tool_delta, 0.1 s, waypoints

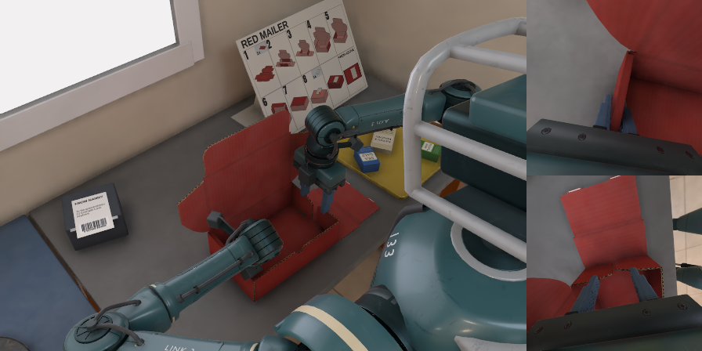R 109 755 709, -2 100 2, 63 2 -78, 55. L -82 813 572, -35 86 36, 76 4 65, 12. Base. Camera 836, -1 69 72, 100 1 0

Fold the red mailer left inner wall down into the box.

R501501515498500501503 L492503518502502501495 B500500500
